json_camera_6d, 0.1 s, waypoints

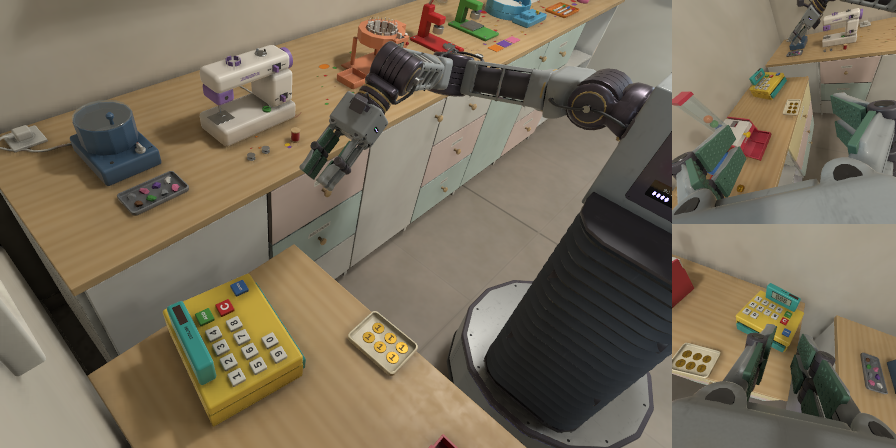R -28 -94 818, -59 81 2, -73 -55 42, 31. L 503 100 571, -87 7 49, 33 -65 68, 112. Camera 818, 8 -69 -72
{"right": {"position": [-0.028, -0.094, 0.818], "rotation": [-0.347, -0.233, -0.908, -0.727, -0.545, 0.418], "gripper": 0.031}, "left": {"position": [0.503, 0.100, 0.571], "rotation": [-0.361, -0.758, -0.544, 0.331, -0.649, 0.685], "gripper": 0.112}}

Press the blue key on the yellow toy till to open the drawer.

{"right": {"position": [-0.036, -0.082, 0.816], "rotation": [-0.369, -0.235, -0.899, -0.707, -0.557, 0.436], "gripper": 0.031}, "left": {"position": [0.503, 0.099, 0.571], "rotation": [-0.360, -0.758, -0.544, 0.331, -0.649, 0.685], "gripper": 0.112}}
